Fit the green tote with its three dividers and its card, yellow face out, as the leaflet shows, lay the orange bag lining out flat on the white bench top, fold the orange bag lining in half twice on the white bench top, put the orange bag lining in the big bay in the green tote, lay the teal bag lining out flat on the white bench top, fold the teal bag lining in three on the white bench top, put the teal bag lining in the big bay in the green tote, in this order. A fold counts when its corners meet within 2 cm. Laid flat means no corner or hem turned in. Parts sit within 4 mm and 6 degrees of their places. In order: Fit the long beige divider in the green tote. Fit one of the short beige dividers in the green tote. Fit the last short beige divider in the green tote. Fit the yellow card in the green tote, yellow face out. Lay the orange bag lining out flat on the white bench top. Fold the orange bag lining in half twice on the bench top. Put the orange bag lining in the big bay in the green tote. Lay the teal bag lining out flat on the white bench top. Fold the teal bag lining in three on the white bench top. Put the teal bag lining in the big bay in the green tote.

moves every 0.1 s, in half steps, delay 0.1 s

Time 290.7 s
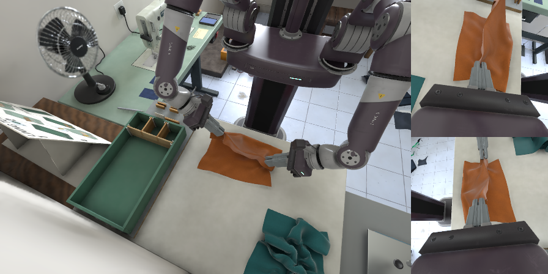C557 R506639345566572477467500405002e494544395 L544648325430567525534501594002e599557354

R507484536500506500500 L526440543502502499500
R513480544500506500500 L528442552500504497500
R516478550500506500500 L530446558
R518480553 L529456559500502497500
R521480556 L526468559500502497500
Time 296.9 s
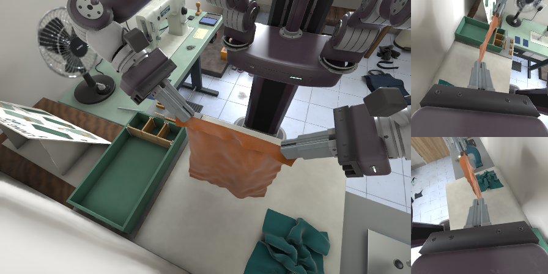C557 R487580314566561456444500417002e491542394 L531579295424561520526500597002e597545349

hold
hold
hold
hold
hold
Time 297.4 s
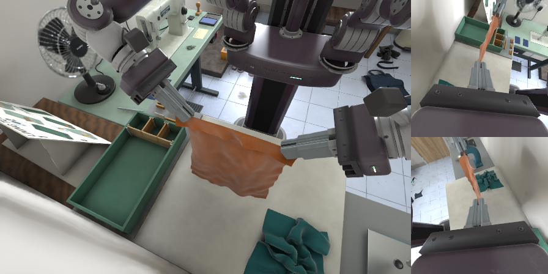C557 R487580314566561456444500417002e491542394 L531579295424561520526500597002e597545349

hold
hold
hold
hold
hold
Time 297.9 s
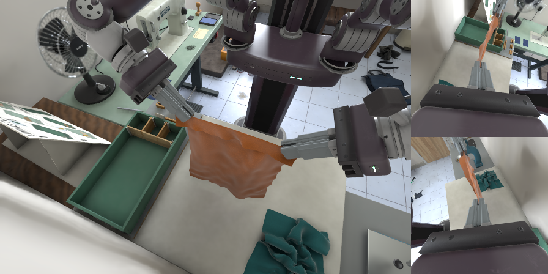C557 R487580314566561456444500417002e491542394 L531579295424561520526500597002e597545349

hold
hold
hold
hold
hold
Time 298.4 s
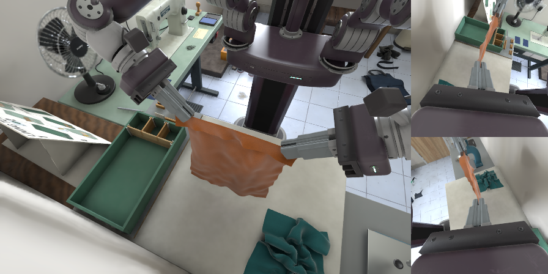C557 R487580314566561456444500417002e491542394 L531579295424561520526500597002e597545349

hold
hold
hold
hold
hold
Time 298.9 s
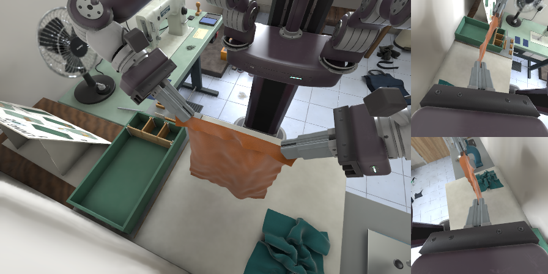C557 R487580314566561456444500417002e491542394 L531579295424561520526500597002e597545349

hold
hold
hold
hold
hold
hold
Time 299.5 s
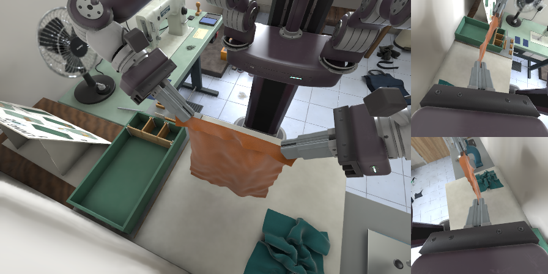C557 R487580314566561456444500417002e491542394 L531579295424561520526500597002e597545349

hold
hold
hold
R511518532505500506500 L514520532498500494500
R524540563509498514500 L526540562495502488500
R533546579509494514500 L534546581497506487500
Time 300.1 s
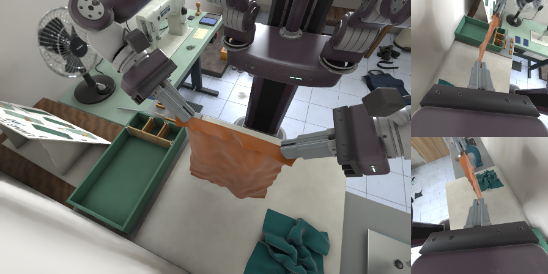C557 R489583317564564457444500417002e494536399 L532583298425563520526500597002e598540355

R533548579509490514500 L536546580497510490500
R529554572507490512500 L532554572498512491500
R528560568506490508500 L530560569499512493500
R528562568504490505500 L530562569500510494500
R528562568501490502500 L530562569500508497500
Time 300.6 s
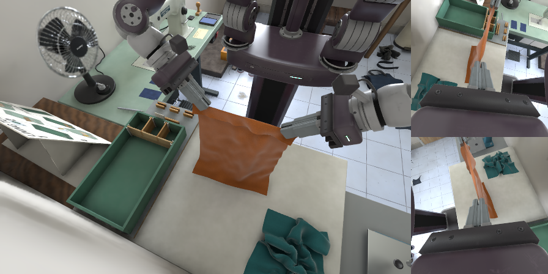C557 R497597336561571465451500413002e500529408 L540596317431569524533501594002e601534367

R528562568501492502500 L528564568500510500500
R526564565503492500500 L527566563502510499500
R524562556 L526564556502506499500
R521558547500496500500 L523558549
R520558546500496500500 L521556547500502500500
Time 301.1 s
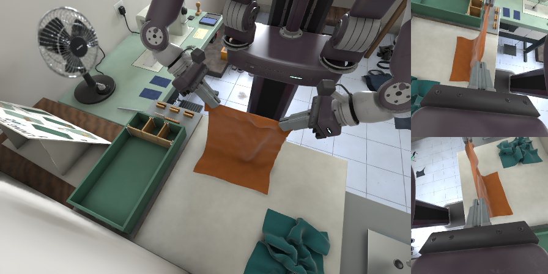C557 R504614352563571469456500410002e501529411 L547614333433569527538500592002e603535372

R519558547501496502500 L520558546502504499500
R519558544501496502500 L520558546
R518554540501496502500 L519554541
R512534527 L512534527
hold
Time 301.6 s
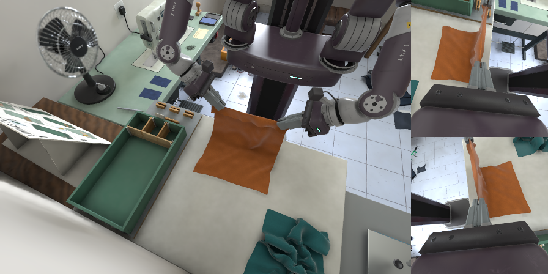C557 R509629363564572472459500409002e499532410 L551628344434569529540500592002e604538372

R501500504 L503500503
hold
hold
hold
hold
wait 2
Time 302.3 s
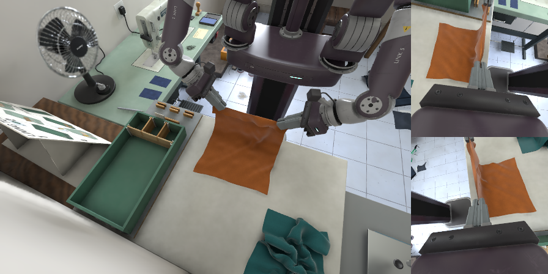C557 R509629363563572472459500409002e499532410 L552629344434569529540500592002e604538372

R490510472495498504500 L490508472494500502500
R478524443491498511500 L479520444490498506500
R474534428488498513500 L475530433486498509500
R475536430488500513500 L476534434486496509500
R474538435486500514500 L478538440484496509500
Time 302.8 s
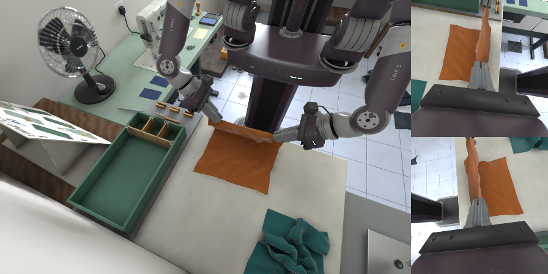C557 R504636350559575468461491408002e496539402 L547635332430568523539509592002e602545364

R477542438486500514500 L479542444484496509500
R479546444485500513500 L479544447482496510500
R479548447482502513500 L480548449482496510500
R480546451482502513500 L483548455481498508500
R482544457483502511500 L485544460482498507500
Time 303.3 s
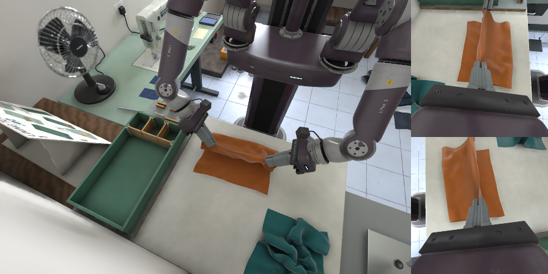C557 R498648335550576459463475410002e493550394 L541647318425565512536525590002e599558355

R486540465485500510500 L487540466485498507500
R488534471488500507500 L490534472487496506500
R493520482492502506500 L496520483
hold
R501498502 L501498502
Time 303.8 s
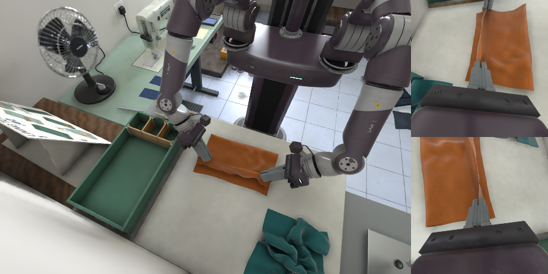C557 R495656329546575452465466413002e492556390 L539654311422563505533534588002e598565351

hold
hold
hold
R500498500 L500500500
R500498500 L500500500498500501500
